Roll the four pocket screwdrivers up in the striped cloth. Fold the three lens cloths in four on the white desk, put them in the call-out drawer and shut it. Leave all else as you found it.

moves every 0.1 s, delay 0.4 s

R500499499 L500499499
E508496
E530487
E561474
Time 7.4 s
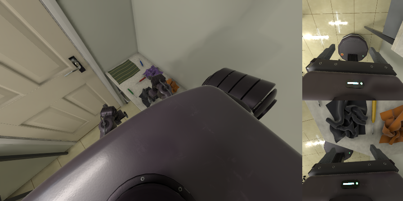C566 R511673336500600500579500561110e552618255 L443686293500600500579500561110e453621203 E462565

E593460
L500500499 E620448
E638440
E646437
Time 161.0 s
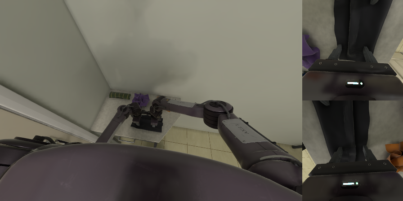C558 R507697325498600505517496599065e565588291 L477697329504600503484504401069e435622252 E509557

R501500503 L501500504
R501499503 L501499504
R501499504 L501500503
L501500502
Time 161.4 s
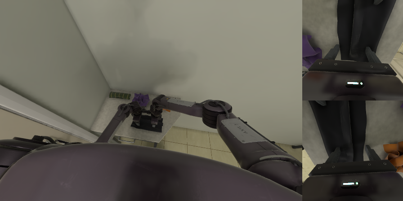C558 R508697327498600503517497599080e563588291 L477697331504600502484503401084e437622254 E509557

L501500500500500500500
hold
hold
R501492499 L500492499
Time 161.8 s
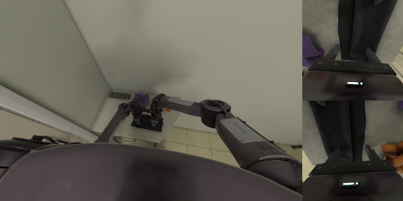C558 R508697329498600503517497599080e562588291 L478697333504600502484503401084e437622255 E509557

R501485498500500500478 L500485499501500500477
R504488494 L498488496
R507496488500500500460 L495495491501500500460
R508499486501500500460 L493498490501500500460
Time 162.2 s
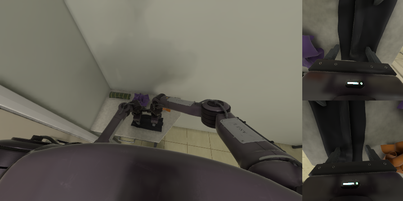C558 R508697329498600503517497599080e562588291 L478697333504600502484502401084e438622256 E509557

R507499486501500500460 L492499490500500500460
R508499486500500500460 L492499491500500500460
R507500487500500500464 L494500491500500500473
R505506490 L496505494
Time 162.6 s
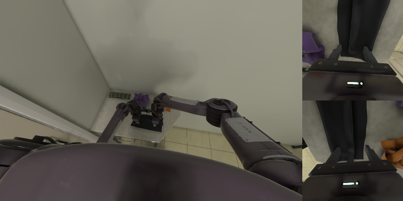C558 R510693326498600504517497599071e567586292 L476693330504600503484504401062e438622252 E509557

R502511494 L498511496501500500500
R501509497 L499510498
R500505499 L499505499
R500503499 L500503499
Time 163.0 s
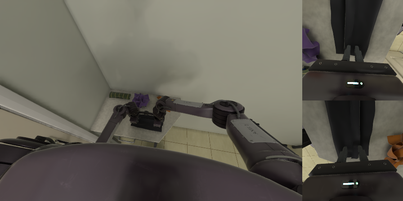C558 R512693321498600505517496599026e573587290 L473693327504600503484504401013e436623248 E509557

R500503499 L501503498
hold
hold
hold
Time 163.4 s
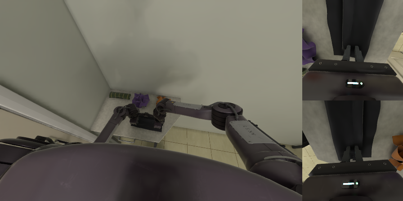C558 R513697320498600504517496599013e573589289 L472697327504600504484505401013e433622248 E509557

hold
R501501499500500500508 L501501499500500500508
hold
hold
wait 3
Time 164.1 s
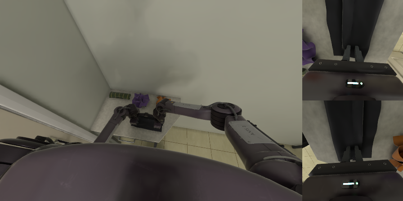C558 R513697320498600504517496599013e572589289 L472697327504600504484505401013e433622249 E509557

R501501499500500500507 L500501499499500500507
R501501501 L501501501
R501501502499500501508 L501501502499500500508
R501501503 L501501503
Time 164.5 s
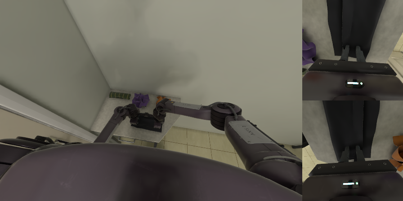C558 R513697320498600504517496599021e572589289 L472697327504600504484505401021e433622249 E509557

R502501503500500500507 L501501503499500500507
R502500504 L501501503
R501501504500500500507 L501501503500500500507
R501501504 L501501504
